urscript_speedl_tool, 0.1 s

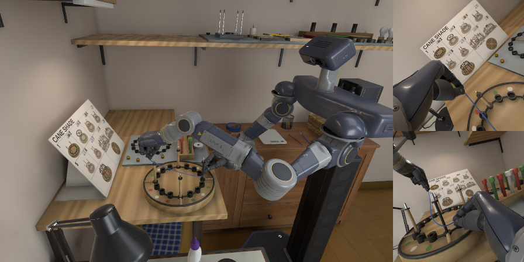R 51 578 809, -77 31 -56, -64 -47 61, 0, tips 11 42 125, 18 49 125, 6 45 64, -11 43 56, -22 41 51. L -164 464 728, -23 96 14, 94 26 -24, 0, tips 15 -41 126, 17 -51 125, 6 -45 63, -10 -43 56, -22 -42 50. Base. Camera 639, 1 44 90, 100 -3 0

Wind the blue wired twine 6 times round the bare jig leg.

speedl(in_tool([0.000, 0.000, 0.000, 0.00, 0.00, 0.00]), a=5) # right
rq_move(255) # right
set_thumb([0.000, 0.000, 0.000]) # right
set_index([0.000, 0.000, 0.000]) # right
set_middle([0.000, 0.000, 0.000]) # right
set_ring([0.000, 0.000, 0.000]) # right
set_little([0.000, 0.000, 0.000]) # right
speedl(in_tool([0.211, -0.054, 0.078, 0.10, 0.12, -0.02]), a=5) # left
rq_move(255) # left
set_thumb([0.000, 0.000, 0.000]) # left
set_index([0.000, 0.000, 0.000]) # left
set_middle([0.000, 0.000, 0.000]) # left
set_ring([0.000, 0.000, 0.000]) # left
set_little([0.000, 0.000, 0.000]) # left
set_base([0.000, 0.000, 0.00])
